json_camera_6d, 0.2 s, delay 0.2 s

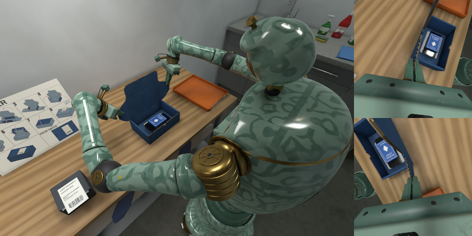R -55 -206 934, -24 75 62, -54 -63 55, 2. L -277 -24 792, 30 15 94, 85 41 -34, 2. Base. Camera 1551, 1 -67 -74
{"right": {"position": [-0.055, -0.206, 0.934], "rotation": [-0.806, 0.203, -0.556, -0.541, -0.633, 0.553], "gripper": 0.002}, "left": {"position": [-0.277, -0.024, 0.792], "rotation": [0.433, -0.901, 0.007, 0.849, 0.405, -0.338], "gripper": 0.002}, "base": [0.000, 0.000, 0.000]}

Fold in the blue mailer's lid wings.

{"right": {"position": [-0.049, -0.195, 0.924], "rotation": [-0.931, -0.005, -0.364, -0.250, -0.719, 0.648], "gripper": 0.000}, "left": {"position": [-0.259, -0.019, 0.788], "rotation": [0.200, -0.977, 0.071, 0.972, 0.188, -0.142], "gripper": 0.000}, "base": [0.000, 0.000, 0.000]}
